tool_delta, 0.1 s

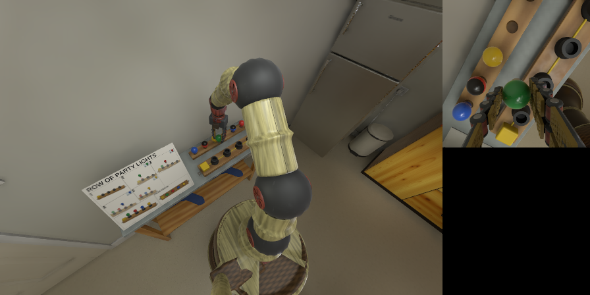R -13 764 597, 0 100 1, 94 0 -34, 42. Camera 920, 0 83 56, 100 0 0

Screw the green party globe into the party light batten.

R442503501500499473496
